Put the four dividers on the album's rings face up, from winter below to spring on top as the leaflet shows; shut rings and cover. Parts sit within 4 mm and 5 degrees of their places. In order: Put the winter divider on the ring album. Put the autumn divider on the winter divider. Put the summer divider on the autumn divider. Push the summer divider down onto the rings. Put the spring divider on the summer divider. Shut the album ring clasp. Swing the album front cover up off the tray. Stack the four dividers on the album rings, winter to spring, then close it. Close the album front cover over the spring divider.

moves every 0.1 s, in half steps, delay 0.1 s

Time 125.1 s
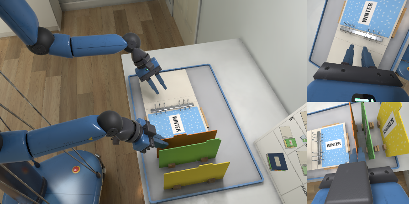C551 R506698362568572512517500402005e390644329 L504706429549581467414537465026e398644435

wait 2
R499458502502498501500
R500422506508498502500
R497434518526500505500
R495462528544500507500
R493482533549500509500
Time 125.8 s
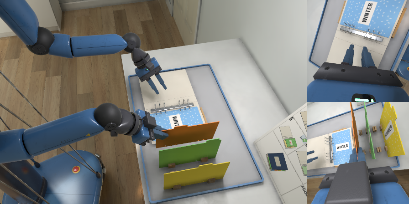C551 R505686365566571522518514403005e390644328 L504706429549581467414537465026e398644435

R492496537549500509500
R491506541551498509500
R491514543551498509500
R490520547549500509500
R487524548549500509500
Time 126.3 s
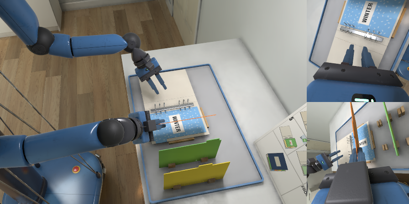C551 R503687376560558555515559421005e390644327 L504706429549581467414537465026e398644435

R487528550549500509500
R489532549545500510500
R491538541531500506500
R493540527518500503500
R496524514508500502500
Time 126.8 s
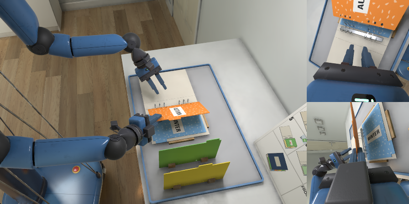C551 R500696388557537573510585449005e394643328 L504706429549581467414537465026e398644435

hold
R498500501
hold
hold
R500504500501500498500
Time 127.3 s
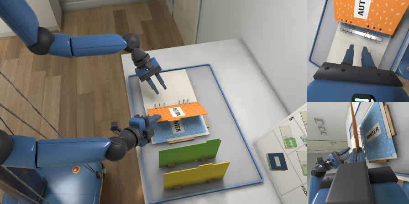C551 R500698390557536574509586451005e396643329 L504706429549581467414537465026e398644435

R502510501501498496500
R502512501
R500512500
R498514499
R498516499
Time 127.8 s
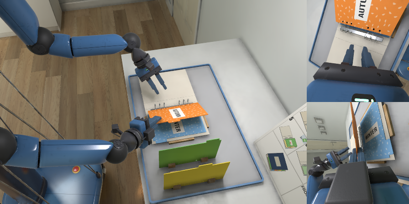C551 R500701390557535575511587451005e399642329 L504706429549581467414537465026e398644435

R500516500
R500514500
R500512500
R500510500
hold
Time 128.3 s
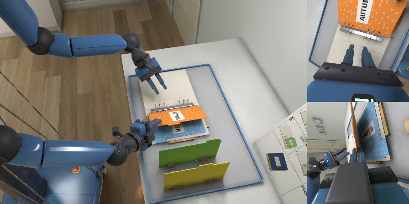C551 R500706390557535575511586451005e402641330 L504706429549581467414537465026e398644435

hold
hold
hold
R500498500500500500540
hold
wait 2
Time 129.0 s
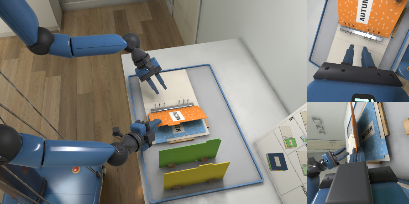C551 R500706390557535575511586451009e402641330 L504706429549581467414537465026e398644435

hold
hold
hold
hold
R500500500501502502500
R500504494504510509500
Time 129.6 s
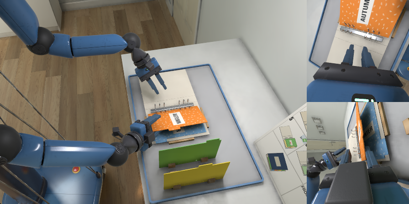C551 R500706390557535574511587451045e402641330 L504706429549581467414537465026e398644435

R501508490506518518500
R501510488507520520500
R502510486507520520500
R502508486507522522500
R502508486508522523500
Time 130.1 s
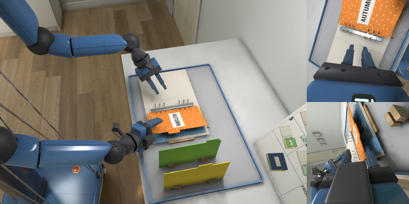C551 R501708387562541567487589457045e399642330 L504706429549581467414537465026e398644435

R502510486508522523500
R500510485507520520500
R492508477504516516500
R483506469501510511500
R478502465
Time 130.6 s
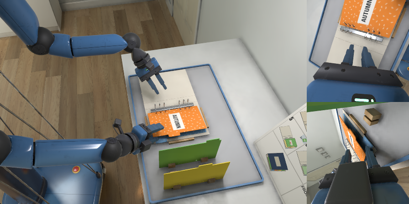C551 R500711381565549558464587466045e395643329 L504706429549581467414537465026e398644435

R479498468
R487500480502500501500
hold
hold
hold
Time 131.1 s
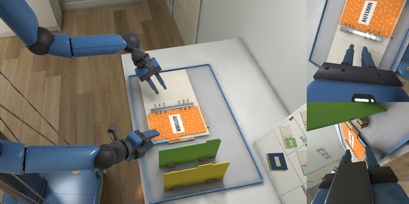C551 R496711376565550558462587468045e389644327 L504706429549581467414537465026e398644435

R491488479483494495479
R483476454468486489500
R478470441460482487500
R480468435454482486500
R486468434452482485500
